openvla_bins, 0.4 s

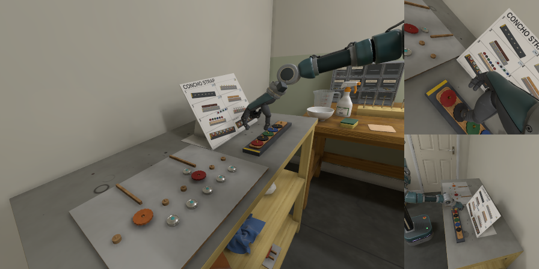R 220 -32 753, 8 93 37, -91 -8 40, 56, tips 15 11 124, 24 82 125, 6 82 125, -10 40 66, -21 39 60. Base. Camera 352, -9 -92 -37

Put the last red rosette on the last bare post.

72 152 81 126 90 114 148 128 128 128 128 128 128 128 128 128 128 128 128 128 128 128 128 128 128
